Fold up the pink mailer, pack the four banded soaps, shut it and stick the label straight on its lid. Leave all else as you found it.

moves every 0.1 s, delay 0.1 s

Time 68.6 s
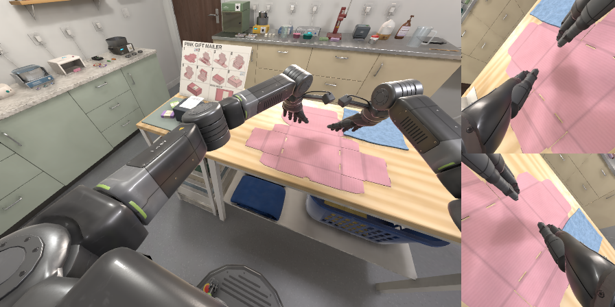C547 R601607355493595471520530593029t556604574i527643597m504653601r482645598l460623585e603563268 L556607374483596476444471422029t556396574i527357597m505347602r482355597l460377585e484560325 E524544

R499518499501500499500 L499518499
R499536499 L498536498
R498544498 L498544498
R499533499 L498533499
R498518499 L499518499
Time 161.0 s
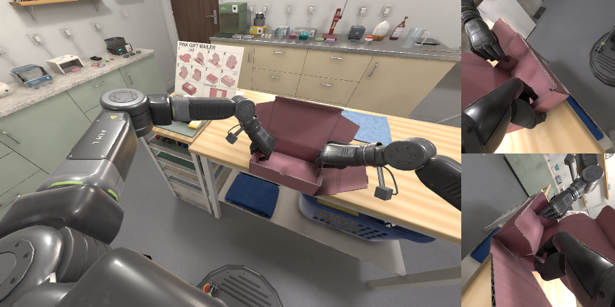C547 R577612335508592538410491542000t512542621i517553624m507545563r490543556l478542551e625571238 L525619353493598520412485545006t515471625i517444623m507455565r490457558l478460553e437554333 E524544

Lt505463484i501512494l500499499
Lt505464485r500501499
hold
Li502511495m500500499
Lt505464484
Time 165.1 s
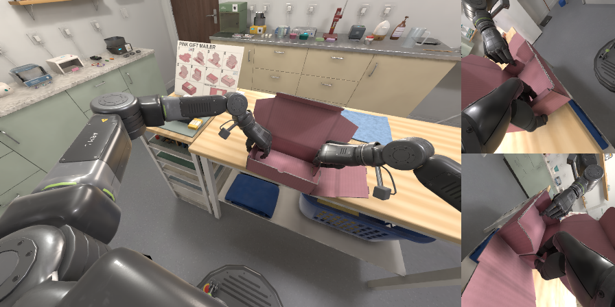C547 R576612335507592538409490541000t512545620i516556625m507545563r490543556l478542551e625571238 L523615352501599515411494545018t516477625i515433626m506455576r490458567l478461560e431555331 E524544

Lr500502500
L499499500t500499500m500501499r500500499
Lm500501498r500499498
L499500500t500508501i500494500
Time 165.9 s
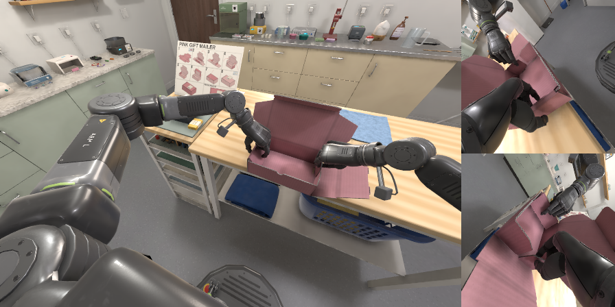C547 R577612335508592538410491542000t511544621i516555624m507545563r490543556l478542551e625571238 L522614354503599514411496545023t515479625i515425625m506456575r490460566l478461559e430555331 E524544

L498502502m500502498
Lm500502499
Li500501501
Li499502501m500502500
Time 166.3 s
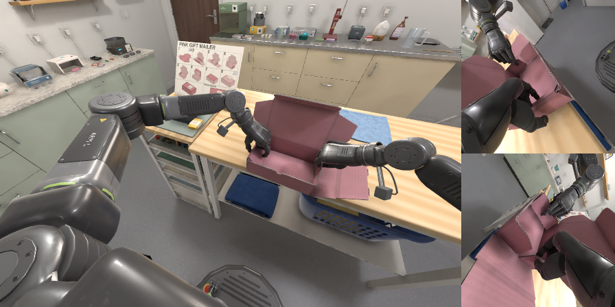C547 R577612335508592538410491542000t511544621i516555624m507545563r490543556l478542551e625571238 L522614354503599514411496546024t515479625i515424625m506456573r490460566l478461559e431555331 E524544

Lt500496500i500498501m500501501
L497501501500500499500t500491500i500498500m500500501
L496502502499500499500t500497499i501504499
L496502502499500499500t500494498i501511498m500500499r500500499l501500499
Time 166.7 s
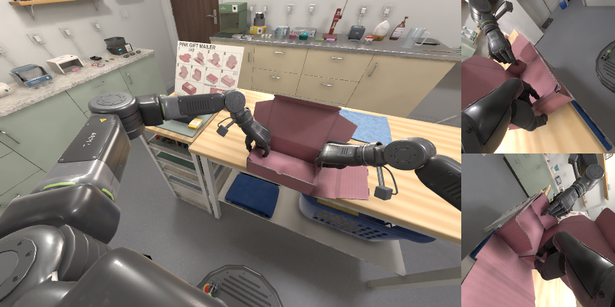C547 R577612335508592538410491542000t511544621i516555624m507545563r490543556l478542551e625571238 L522614354504599514411497546020t516474625i515422626m506456574r490460566l478461559e431555331 E524544

L496502502499500499500t500497499m500501498r500500498l501500498
L497502501499500498500t500496499m500501498r500500497
L496501501i500505500m500501498
Lt500494499i500506500l500500499
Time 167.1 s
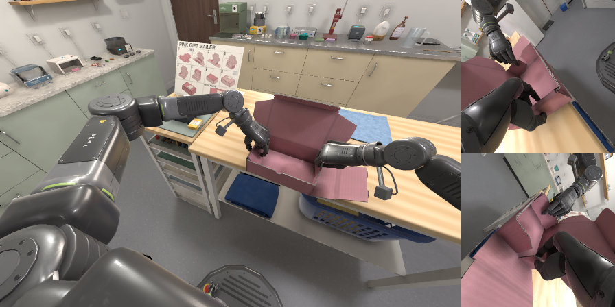C547 R577612335508592538410491542000t511544621i516554624m507545563r490543556l478542551e625571238 L522614354505599513411499547015t516472624i516430624m506455573r490460564l479461558e430556331 E524544

Lt500493498i500507499m500501498r500499498l500499499
Lt501490498i501509498m500501498l500499498
Lt501489498i501509498
Lt501488497i501509498m500501498r500500499
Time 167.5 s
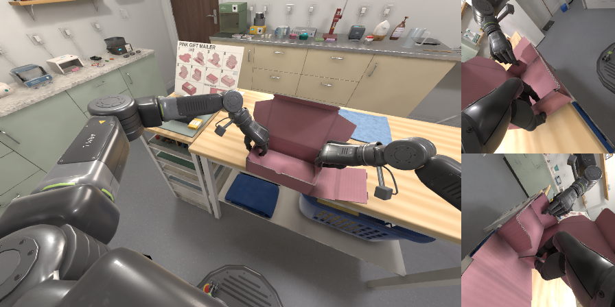C547 R577612335508592538410491542000t511544621i516554624m507545563r490543556l478542551e625571238 L522614354506599513411499547011t515471623i516435624m506454572r490459562l479460556e429556331 E524544

Lt501486496i501508498r500500499
Lt501484496i501508498m500501498l500500499
Lt502483495i501508498r500499499
Lt502482495i501509498m500501498r500499499
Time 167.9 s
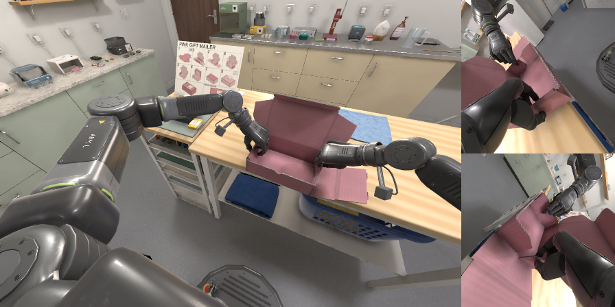C547 R577612335508592538410491542000t511543621i516554624m507545563r490543556l478542551e625571238 L522614355506599513411499546007t515469623i516440624m506453572r490459561l478460555e430556331 E524544

Lt502482494i501508497m500501498r500499499
L499500500499500499500t502481493i501508497m500501498r500500499l501500499
Lt502480493i501508497m500501498r500500499
Lt503479492i501508497m500501498r500500499
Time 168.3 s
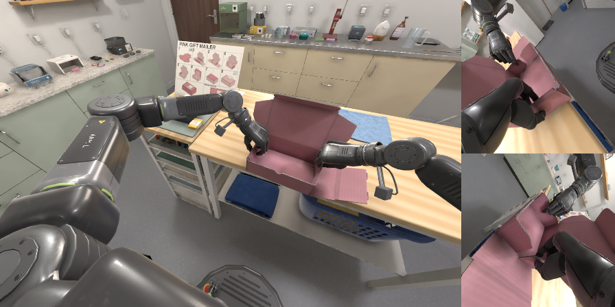C547 R577612335508592538410491542000t511543621i516554624m507545563r490543556l478542551e625571238 L521614355505599513412499547005t515467623i516443623m506452572r490458560l479460554e430556331 E524544

L500500499t503481493i502509497r500499499l500499499
L500503499t503480493m500501497r500499498
L500506499499500498500t503484495i501504499m500501497l500499498
L500509499t503487496i499500500m500501497r499499498
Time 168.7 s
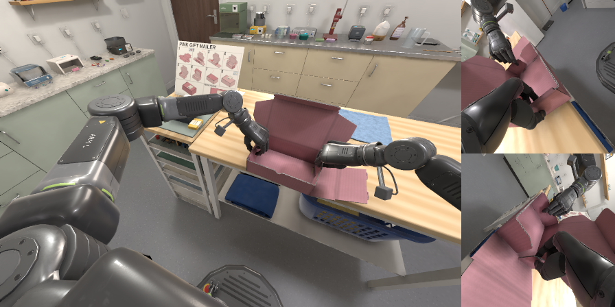C547 R577612335508592538410491542000t511543621i516554624m507545563r490543556l478542551e625571238 L521614355506599513412499547003t515466623i518446622m506450571r490458558l478459553e430556331 E524544

L500511499498500498500t503488496i499498500
L499513499498500498500t502489497i499497501r500499498
L499515499498500498500t502490497i500497501m500502499r500500499l500500499
L498516499498500498500t502490497
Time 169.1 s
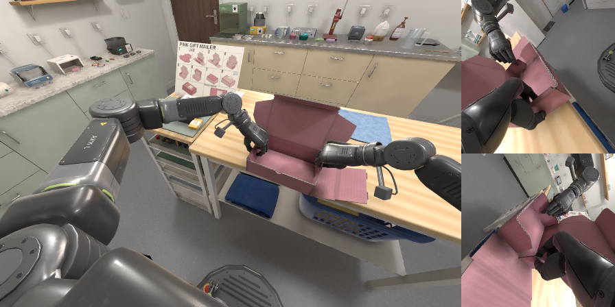C547 R577612336508592538410491542000t511543621i516554624m507545563r490543556l478542551e625571239 L522616355508599513412501547007t516468623i516443623m506449568r490456556l478458551e430558331 E524544

L498518499t500490498i500503499
L497518499t500490498i500503499
Lm500502500
L496517500497499500500i500501500
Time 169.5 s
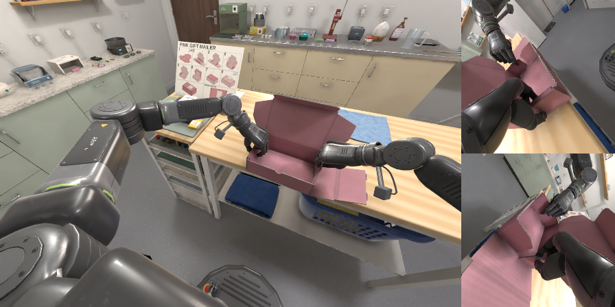C547 R577612336508592538410491542000t511543621i516554624m507545563r490543556l478542551e625571239 L522617356509599513412502547009t516471624i516443623m506450568r490457554l478458550e429559331 E524544

Lt500489497m500502499
hold
R501501501 Lt501482494i501507497m500503500l501500501
R499501502 Lt502471489i503516492r500501503
R498500503 Lt503469488i504518491r500500502
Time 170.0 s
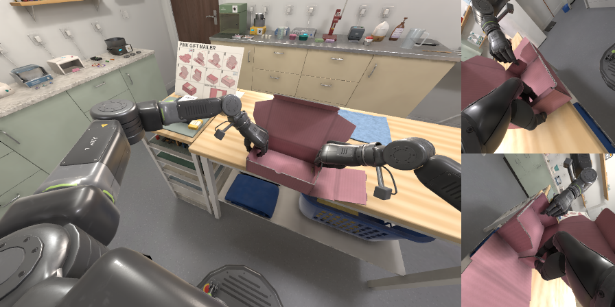C547 R577612336508592538410491542000t511543621i516554624m507545563r490543556l478542551e625571239 L522617356509599513412502547009t516471624i516444623m506450567r490457554l478458550e429559331 E524544

R497500503 Lt503467487i504519491m500502499
R496500504
R495500504
R496500504 Lt503467486
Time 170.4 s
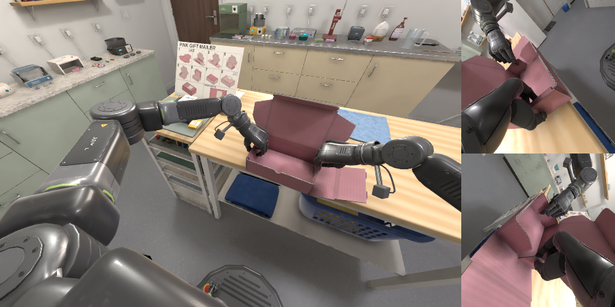C547 R576612336508592538410491542000t511542621i517553624m507545563r490543556l478542551e625571240 L522617356509599514411502546007t516471624i517447622m506451567r490457554l478458551e429559331 E524544

R497500503
hold
hold
hold
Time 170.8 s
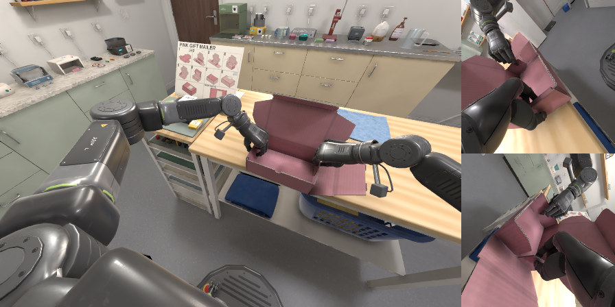C547 R575611337508592538410491542000t512542621i517553624m507545563r490543556l478542551e624571241 L522617356509599514411502546007t516470624i517446622m506451567r490457554l478458551e429559331 E524544

L496513499
L496510499
L496508499
L496505499
hold
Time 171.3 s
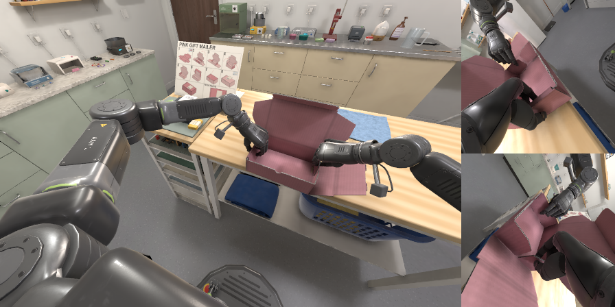C547 R575612337508592537410491542000t512542621i517553624m507545563r490543556l478542551e624571241 L522616355509599513411502546006t516470624i517447622m506451567r490457554l478458551e429559331 E524544

hold
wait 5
L498502500
L499500500
Rt505522489i505476487 L500500500
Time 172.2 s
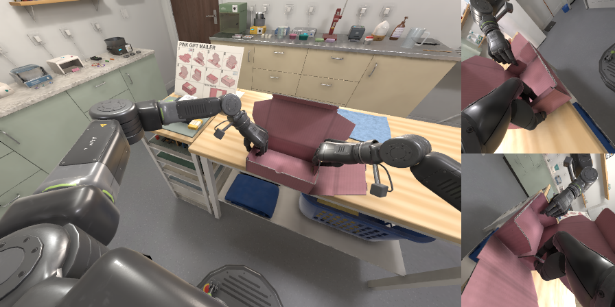C547 R575612337508592538410491542000t512542621i517553624m507545563r490543556l478542551e624571240 L522616355508599513411502546006t516470624i517447622m506450567r490457554l478458551e429559331 E524544

L500500500
R499500500
hold
hold
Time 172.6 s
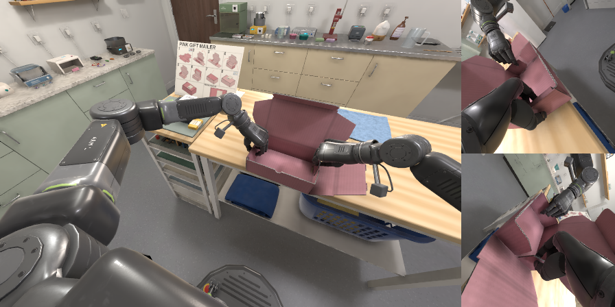C547 R575612337508592537410491542000t512542621i517553624m507545563r490543556l478542551e624571240 L522616355508599512411502546006t516470624i517448622m506450568r490457554l478458551e429559331 E524544

hold
Lt503467486i503515492
hold
hold
L500500499
L500499499
hold
Lm500502499
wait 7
Rt504517493i504481491 L500500499501500503500t503473490i502510495r500500501e505494502
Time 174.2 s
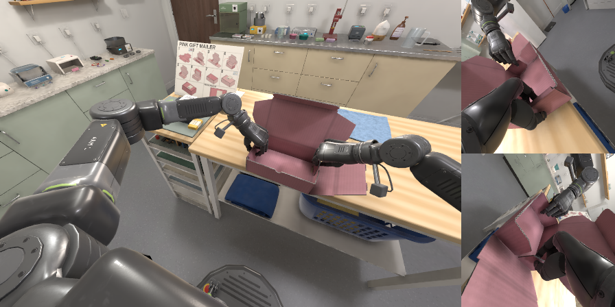C547 R575612337508592537410491542000t512542621i517553624m507545563r490543556l478542551e624571240 L522616355508599512411502546006t516470624i518448622m506450568r490457554l478458551e429559330 E524544

R499501499t503513495i503485493 L500501498503500507500t502477492i500506497e509489503
Rt502510496i502488495 L501502498504500510500t502481494i500503498
R500501500t502508497i502491496 L501503497504500510500t501484495i499502499
Rt502507498i501492497 L501505498503500507500t501486496i500502499m500501499
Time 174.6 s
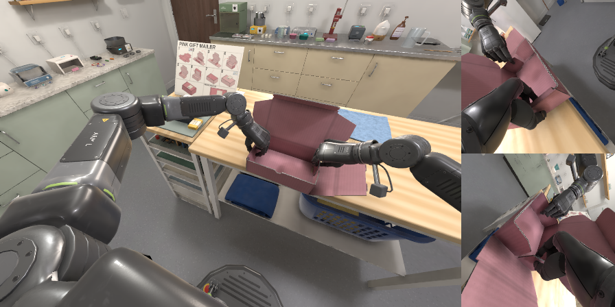C547 R575612336508592537410491542000t512541621i517553624m507545563r490543556l478542551e624571240 L522616355499599517412491546004t516468624i517446622m506452567r490456555l478458551e432555331 E524544

Rt502506498i501493497 L500508498t501488497i500501500m500501499
R500501499t502505499i501494498 L500511499t501489497m500501498
L500513499t501489497i500500501
Rt501506498 L499513499t501490497
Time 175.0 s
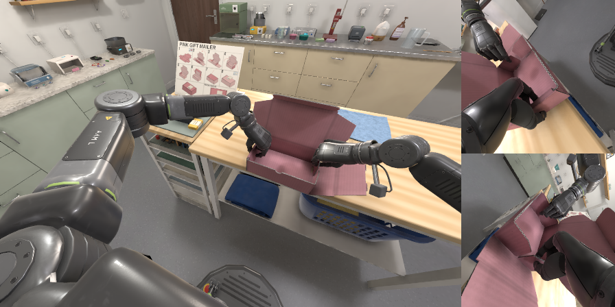C547 R575612337508592537410491542000t512541622i517554624m507545563r490543556l478542551e624571241 L522617355495598519412486546005t516469624i517446622m506453566r490457554l478458551e434554332 E524544

L499512499499500501500t500489497i500499500m500501499
hold
Rt502505499 Lm500501499
Lm500501499
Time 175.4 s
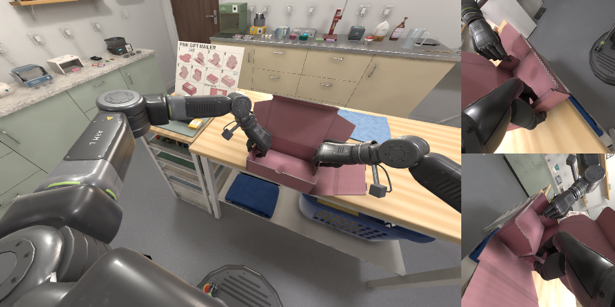C547 R575612337508592537410491542000t511541622i517554625m507545563r490543556l478542551e624571241 L522618356494598520412485546006t516470624i517445623m506453565r490457553l478458551e435554333 E524544

Rt503513495i502486494m500500501r500500501l501499501 L498508499t501481494i501507497m500502499r500500504
Rt504522489i504476488 L498504499t502471489i503516493l500500501
Rt505525487i505474486 L498502499t503468487i504518491
Ri505474486r500500499 Lt503467486r500500503l501500500
Ri505474486m500500499l500500499 Lt503467485i502515492l500500499
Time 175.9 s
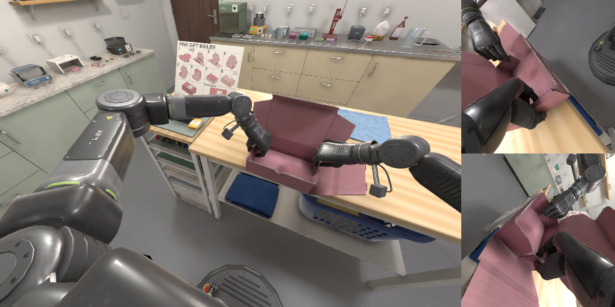C547 R575612337508592537410491542000t512542621i517554624m507545564r490543557l479541552e624571240 L522618355493598520412485546001t516469624i517451621m506454565r490457554l478458552e435554332 E524544

Lt503466485i502512494m500501498
hold
Lt503467486
Li498513493
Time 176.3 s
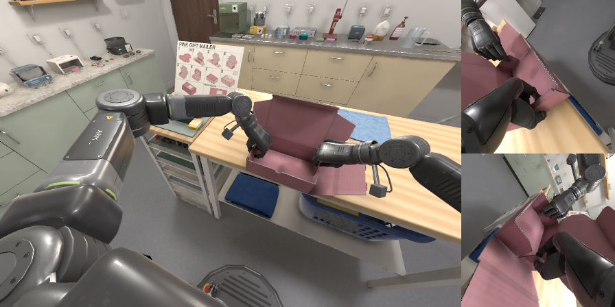C547 R575612337508592537410491542000t512543621i517554624m507545563r490543556l478541551e624571240 L522618355493598520412484546001t516469624i523451621m506454565r490457554l477458551e435554332 E524544

L498503498t503467485
Lt504466485
Li502512494
hold
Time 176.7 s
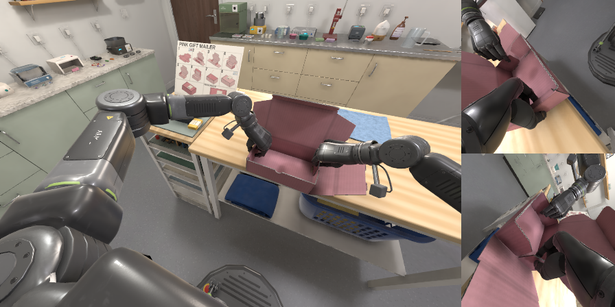C547 R575612337508592537410491542000t512543621i517554624m507545563r490543556l478541551e624571240 L522618355493598520413484546001t516469624i518451621m506454564r490457554l477459551e435554332 E524544

hold
Rt502513495i502486494
Rt500501500i500499500
Rt500499500i500501500
Rt500499500i500502500
Rt501498499i500502499 Li502511494
Rt501498500i500502500
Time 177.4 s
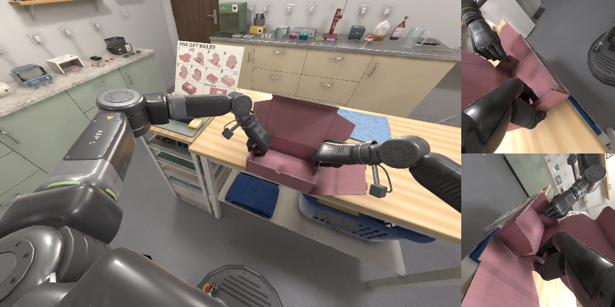C547 R575612337508592537410491542000t511540622i516556625m507545563r490543556l478541551e624571240 L522618355493598520413484546001t516469624i518451621m506454564r490457554l477458551e435554332 E524544

Rt502489501i499510500m500499504r500500503l500500502 Lt505466485r500500501
Rt502483502i499514501r500499504l500499503
Rt502485502i499513500m500499508r500498507l501498506
Rt502490502i499508501l500499504
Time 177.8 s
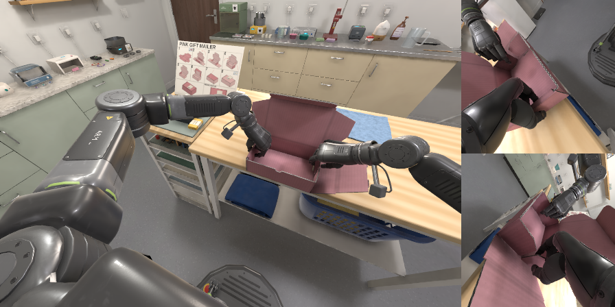C547 R575612336508592537410491542012t513528623i515567625m507544566r490542559l478541553e624571240 L522618355493598519412485546001t516468624i518450621m506454564r490456555l477459551e435554332 E524544

Rm499500506r500500504
Rm499500504r500500502l500500502
Rm500500502r500500502
Rm500500502r500500502
R500487499t500496500i500503500r500500502l501500502
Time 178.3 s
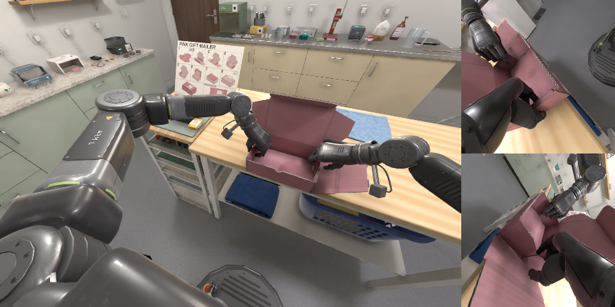C547 R575612337508592537410491542022t514521625i515573626m506543573r490541564l478540558e624571240 L522618355493598519412485546001t516468624i518450621m506454564r490456555l477459551e435554332 E524544

R500465500t500495500i500504500
R496448497500502501500
R490446493498506503500t500492500i500507500e504474502
R482462487496511506500t501488500i500512500 Lt506467485i502511495
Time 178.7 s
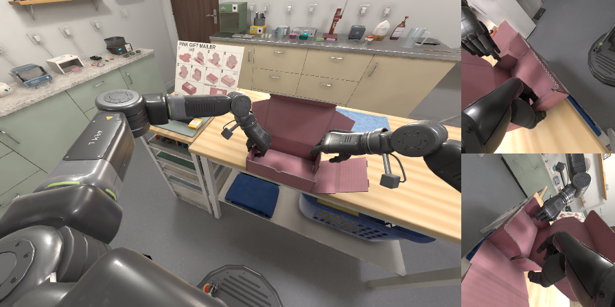C547 R575602337508592537410491543027t514517625i515576626m506543574r490541566l479540559e625567241 L522618355493598519412485546001t516468624i518450621m506454564r490456554l477459551e435554332 E524544

R476479483495515509500t501484500i500516500
R472494480495517510500t500482500i500517500
R471498479495518511500t500483499i500514499
R470498479495519511500t500487498i500512497
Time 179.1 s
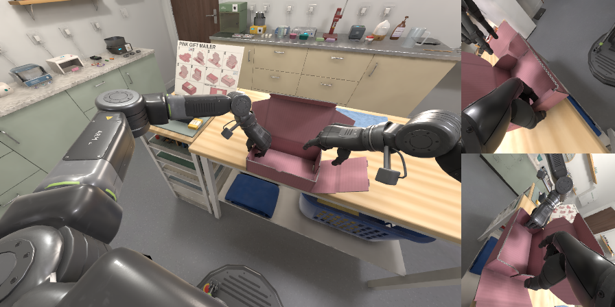C547 R565592330505595530422485560057t515498625i515597626m506543574r490541566l479540559e626561239 L522618355493598519412485546001t516468624i518450621m506454564r490456555l477459551e435554332 E524544

R470499478495519511500
R470499479495519510500
R470500480494518510500
R468501483495519510500t500499500
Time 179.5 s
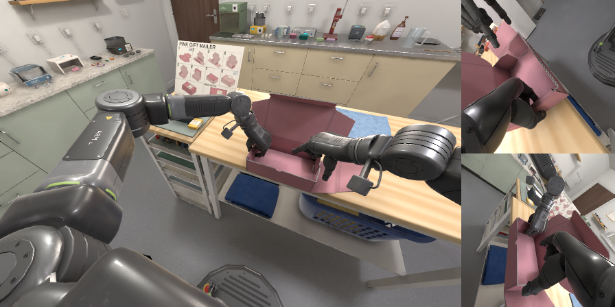C547 R554592322498597524441480578069t515488623i515601625m506543574r490541566l479540559e627562239 L522618355493598519412485546001t516468624i518450621m506454564r490456555l477459551e435554332 E524544

R466503488496519510500 Lt507467485
R463504496498520508500
R459507504499521507500e472512541
R457509510500521505500
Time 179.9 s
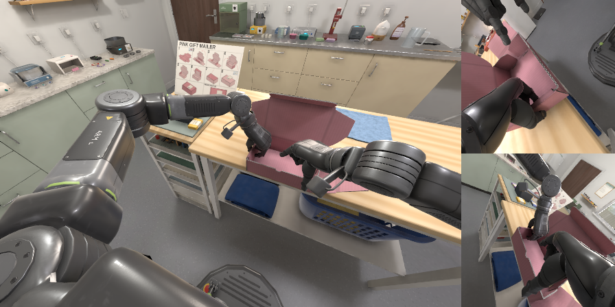C547 R540594318492598521465478591070t515487623i515601625m506543574r490541566l479540559e622566246 L522618355493598519412485546001t516468624i518450621m506454564r490456555l477459551e435554332 E524544

R456510514500522504500
R455510516501522504500
R454511517501522504500
R461513517501518503500
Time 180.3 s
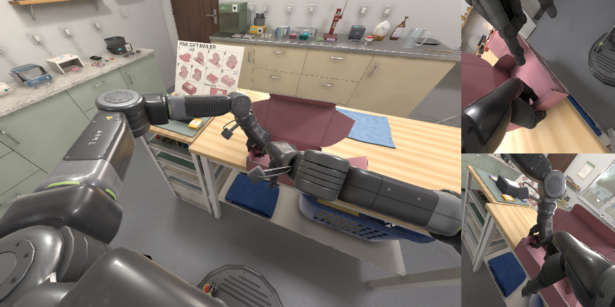C547 R524598324492597523493477597070t515488623i515601625m506543574r490541566l479540559e607572264 L522618355494598519412485546001t516468624i518450621m506454564r490456555l477459551e435554332 E524544

R475517518501512502500
R489516515501506501500e482507509
R497509508
hold
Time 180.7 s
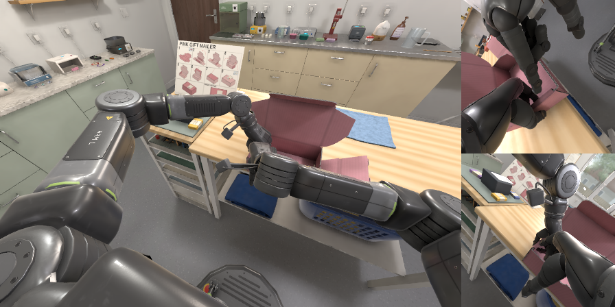C547 R515604330494597525508476597070t515488623i515601625m506543574r490541566l479540559e592577273 L522618355494598519412486546001t516468624i518450621m506454564r490456555l477459551e435554332 E524544

hold
R501499499500500500500
hold
R500501501500498500500 Lt507467484
R500502502500496500500
